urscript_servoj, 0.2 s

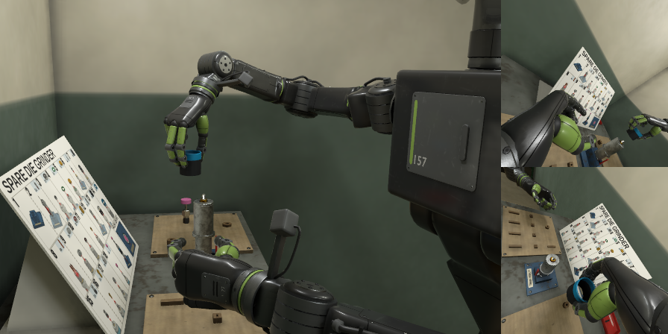R joints 72 84 -56 106 100 -70 -12, 438 -375 220, -1 -1 -100, 82 57 -1, 39, tips 15 19 124, 24 73 126, 6 73 125, -10 42 57, -22 41 52. L joints 37 34 -52 96 124 -19 16, 499 -26 162, -18 -98 0, -98 18 0, 25, tips 15 -19 124, 15 -74 125, 7 -43 74, -10 -40 66, -21 -39 59. Torso joints 444. Base. Camera 651 617 415, -33 -92 -20, -94 33 2
servoj([1.2581, 1.4579, -0.9809, 1.8546, 1.7468, -1.2273, -0.2126]) # right
rq_move(151) # right
set_thumb([0.015, 0.019, 0.124]) # right
set_index([0.024, 0.073, 0.126]) # right
set_middle([0.006, 0.073, 0.125]) # right
set_ring([-0.010, 0.042, 0.057]) # right
set_little([-0.022, 0.041, 0.052]) # right
servoj([0.6479, 0.5946, -0.9048, 1.6796, 2.1581, -0.3309, 0.2837]) # left
rq_move(190) # left
set_thumb([0.015, -0.019, 0.124]) # left
set_index([0.015, -0.074, 0.125]) # left
set_middle([0.007, -0.043, 0.074]) # left
set_ring([-0.010, -0.040, 0.066]) # left
set_little([-0.021, -0.039, 0.059]) # left
set_torso([0.444])
set_base([0.000, 0.000, 0.0000])

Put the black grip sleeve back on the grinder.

servoj([1.3082, 1.3794, -1.0129, 1.9745, 1.6546, -1.2300, -0.0089]) # right
rq_move(190) # right
set_thumb([0.016, 0.032, 0.121]) # right
set_index([0.023, 0.065, 0.124]) # right
set_middle([0.006, 0.065, 0.123]) # right
set_ring([-0.010, 0.043, 0.056]) # right
set_little([-0.021, 0.041, 0.051]) # right
servoj([0.6526, 0.5979, -0.9089, 1.6833, 2.1571, -0.3272, 0.2899]) # left
set_index([0.015, -0.075, 0.126]) # left
set_torso([0.443])
set_base([0.000, 0.000, -0.0001])
